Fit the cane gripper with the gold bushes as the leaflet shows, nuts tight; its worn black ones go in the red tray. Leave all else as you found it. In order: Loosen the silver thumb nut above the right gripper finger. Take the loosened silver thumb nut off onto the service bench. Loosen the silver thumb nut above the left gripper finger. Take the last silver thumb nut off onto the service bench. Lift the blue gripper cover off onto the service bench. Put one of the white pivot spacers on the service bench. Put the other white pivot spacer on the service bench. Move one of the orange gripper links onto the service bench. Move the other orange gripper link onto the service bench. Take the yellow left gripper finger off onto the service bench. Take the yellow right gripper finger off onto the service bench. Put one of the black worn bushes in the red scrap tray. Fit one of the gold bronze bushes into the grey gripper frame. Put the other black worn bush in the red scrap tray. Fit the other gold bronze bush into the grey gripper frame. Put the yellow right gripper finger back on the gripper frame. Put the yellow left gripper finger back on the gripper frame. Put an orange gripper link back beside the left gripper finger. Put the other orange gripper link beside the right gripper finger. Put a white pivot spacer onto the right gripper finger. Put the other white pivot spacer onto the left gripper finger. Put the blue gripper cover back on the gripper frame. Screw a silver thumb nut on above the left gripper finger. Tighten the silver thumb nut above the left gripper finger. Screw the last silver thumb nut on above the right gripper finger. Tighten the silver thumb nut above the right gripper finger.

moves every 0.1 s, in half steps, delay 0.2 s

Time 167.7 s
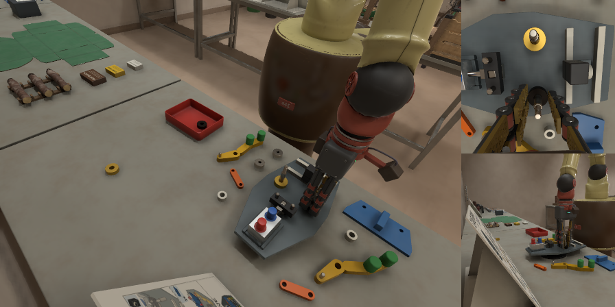C544 R556607330500600500568500573032e565448382

hold
hold
hold
hold
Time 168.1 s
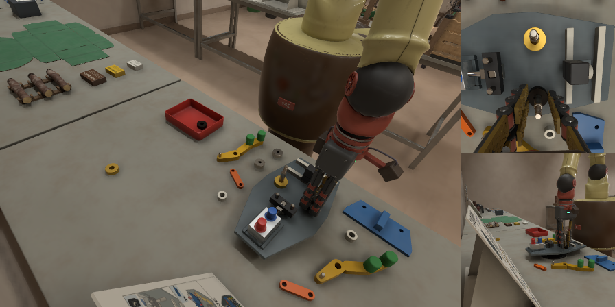C544 R556607330500600500568500573031e565448382

R500486502
R500470502
R500448502
R500432502
R500424502
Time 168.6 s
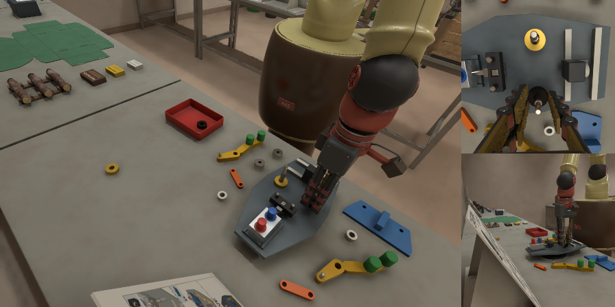C544 R556604329500600500568500573031e566446383

R497428504
R492450513
R482472521
R460486544
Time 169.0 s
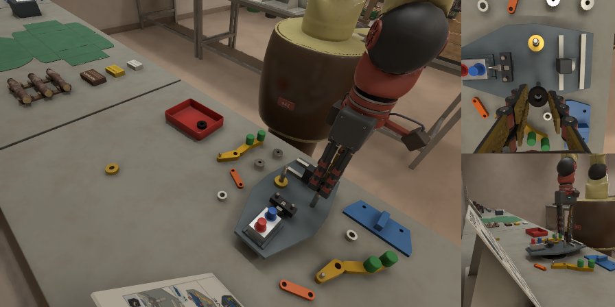C544 R556589330499600499568501573031e567437391

R441490565
R431494578
R426500583
R425506585
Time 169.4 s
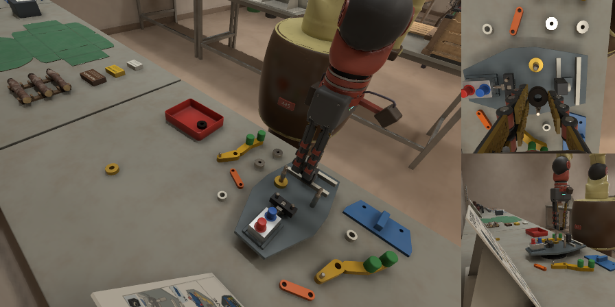C544 R546587340500600499568500573031e563432397

R426508583
R426508583
R426510583
R426512583
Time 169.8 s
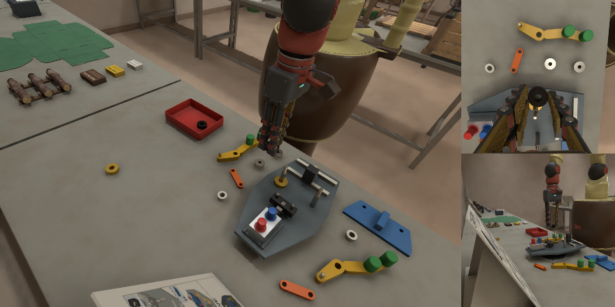C544 R530589357501600499568500573031e554430405

R426512583
R425514585
R425514585
R426516583
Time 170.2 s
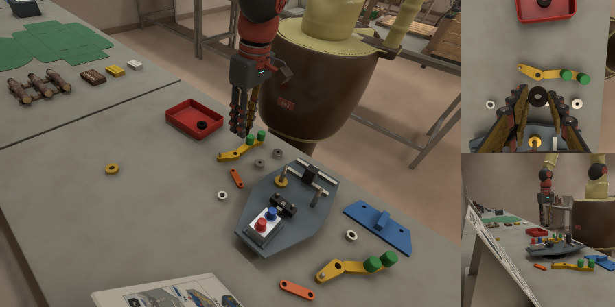C544 R516591373501600499568500573031e545430413

R426516583
R426518583
R426518583
R426522581
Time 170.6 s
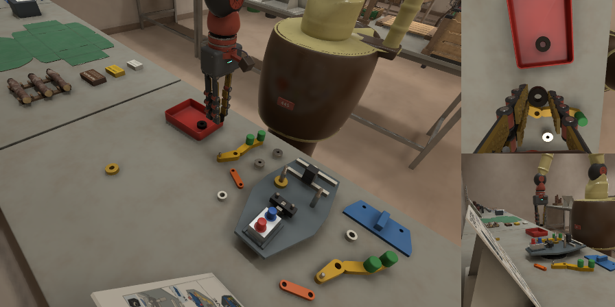C544 R497596392501600499568500573031e534433421

R428524579
R435526575
R443526566
R462524545
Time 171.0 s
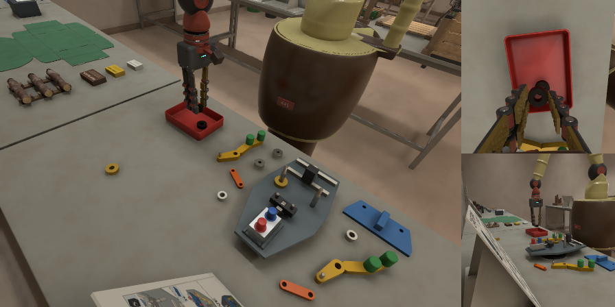C544 R481601409501600499568500573031e522437429

R480518523
R495508507
R500500502
hold
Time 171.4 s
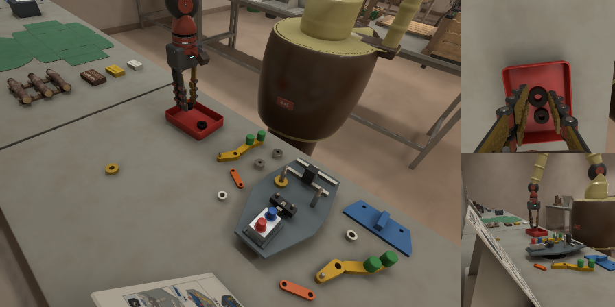C544 R474606417500600500568500573031e514442434

hold
R502500500
R502504502
R502516502
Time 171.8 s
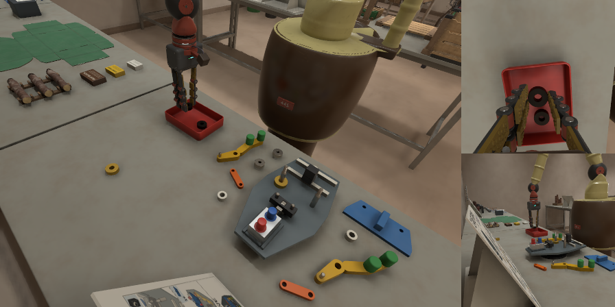C544 R473607417500600500568500573031e514442434

R502528500
R502536500
R502536500
R502524500
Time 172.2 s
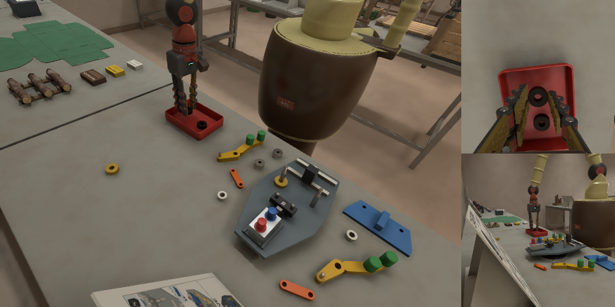C544 R473612417500600500568500573031e511446433

R506510501500500500514
R502500500500500500510
hold
hold
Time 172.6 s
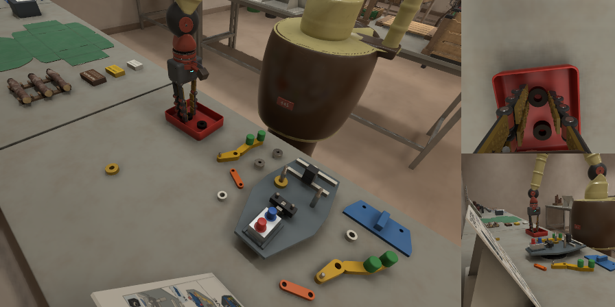C544 R473617417500600500568500573031e508450432

hold
hold
R504496501
hold
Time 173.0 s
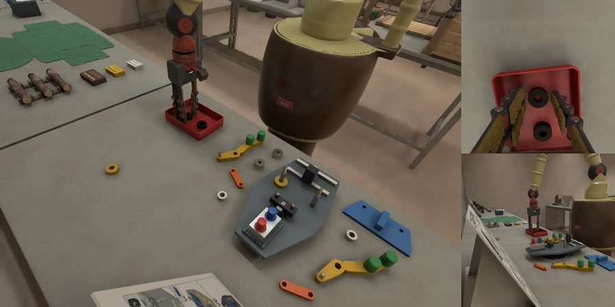C544 R473617417501600500568500573041e508451431

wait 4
R504496499
hold
hold
hold
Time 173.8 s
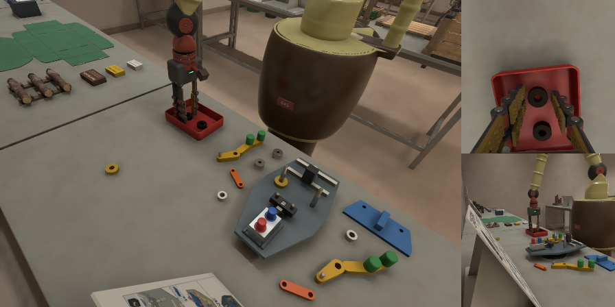C544 R473617417501600500568500573041e508450431

R502484500
R500470498500500502504
R492456487
R484450471
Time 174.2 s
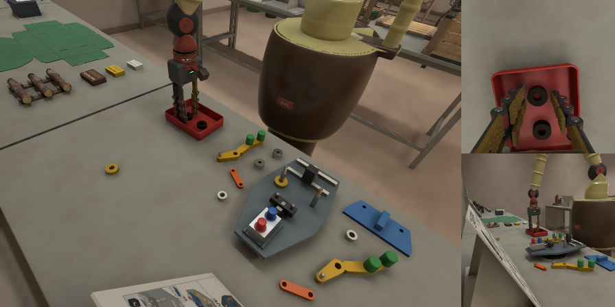C544 R474616417501600500568500573041e509450431

R464456446
R449468425
R443482414
R441488413
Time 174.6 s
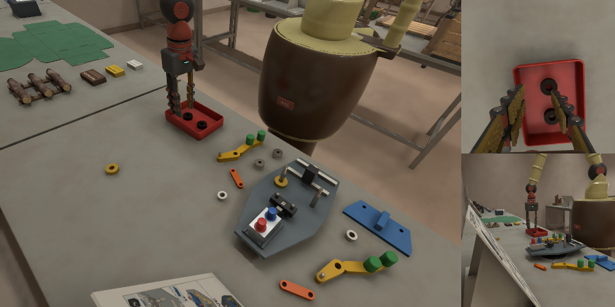C544 R469607411499600500568501573045e512445430

R441494413498500500500
R443498414
R443502414
R443504414
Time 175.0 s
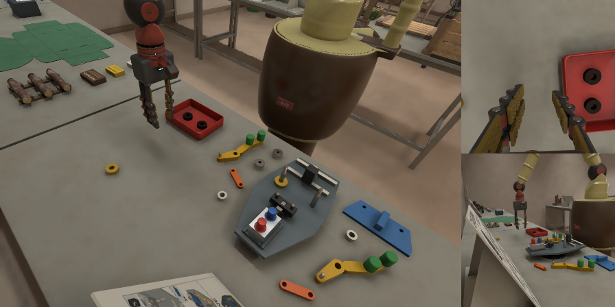C544 R456605392500600500568499573045e509450420

R443510414
R443514416
R446516420
R453518429
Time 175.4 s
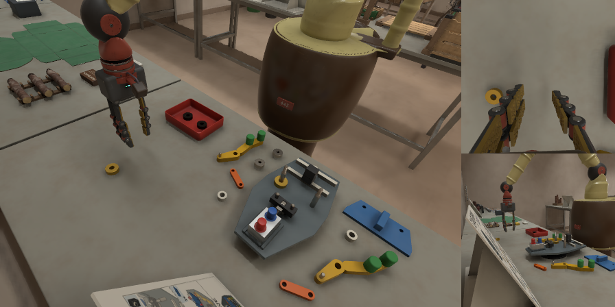C544 R443607372501600500568499573045e503460411

R469518452
R484514475
R495504491
hold
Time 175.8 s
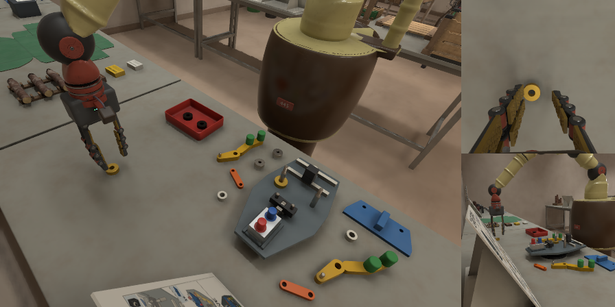C544 R433611357501600501568499573045e498473403

hold
hold
R500512498
R500526498
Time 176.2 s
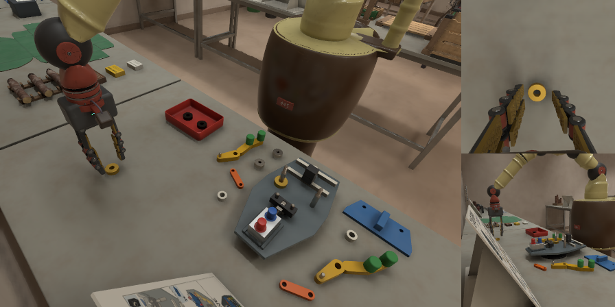C544 R432612356500600500568500573045e498474402

R502522500
R502506500
R502500500
R504502501
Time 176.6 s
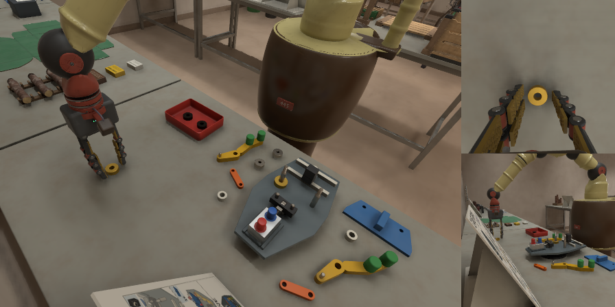C544 R432617356500600500568500573045e497478402

hold
R502498500
R502496500500498500475
hold
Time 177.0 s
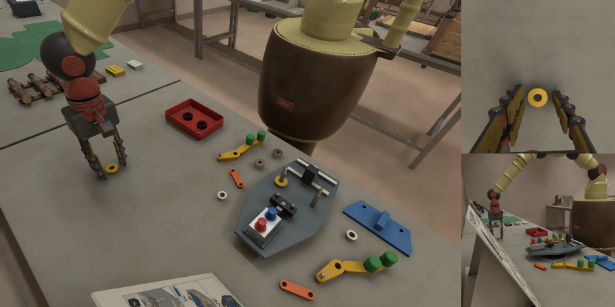C544 R432618356500600500568500573045e497479401

R502496500
hold
hold
hold
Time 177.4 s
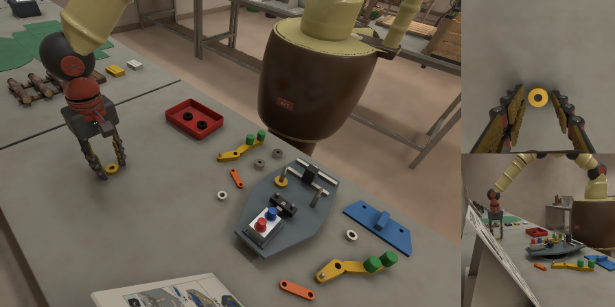C544 R432618356500600500567500574041e496479401

hold
hold
hold
hold
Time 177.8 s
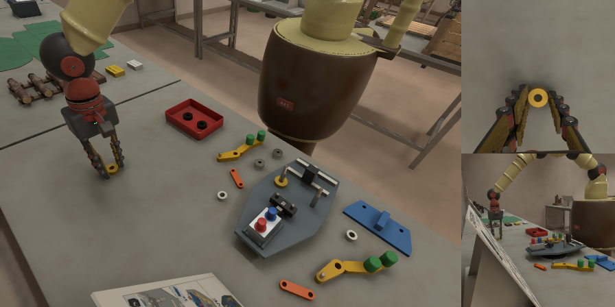C544 R432618356500600500567500574032e496479401

R502492500
R508484499
R531468495
R559456487
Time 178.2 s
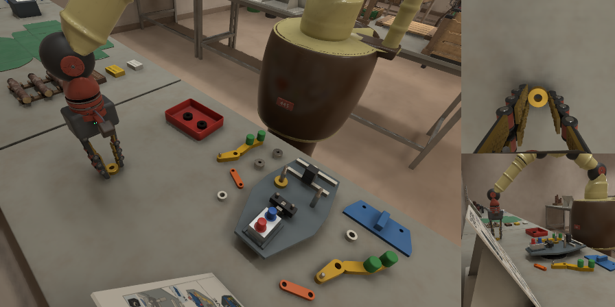C544 R432617356500600500567500574031e496479401

R584452481500502500500
R601458480
R605464479
R605466477
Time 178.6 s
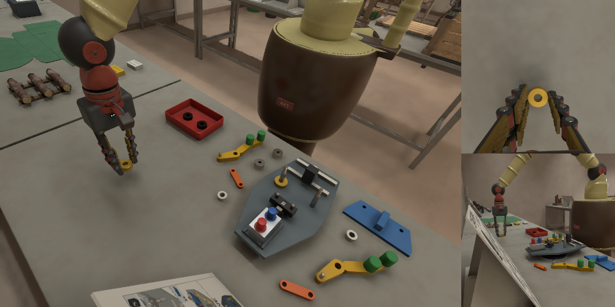C544 R446609353499600499568501573031e504468401

R607468475
R607468475
R607470477500502498500
R607470477
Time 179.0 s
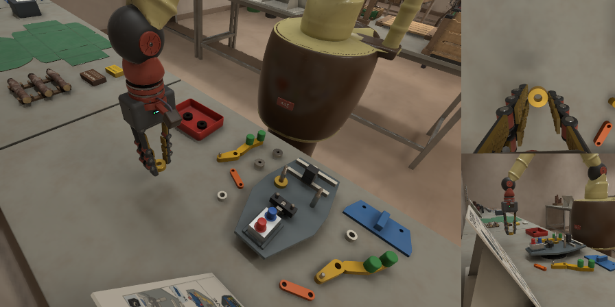C544 R469603348499600499568501573031e517456398

R609474479
R607474477
R607474477
R607476477
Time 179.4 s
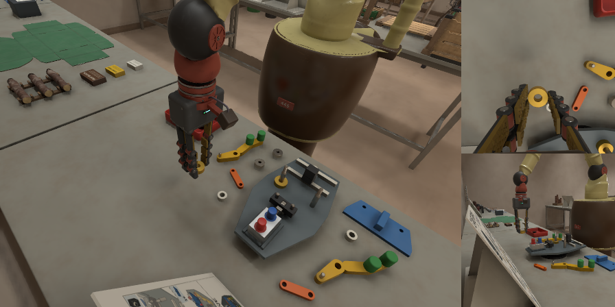C544 R492597343499600500569501573031e530447396

R607476477
R607476477500502498500
R607478477
R607480479
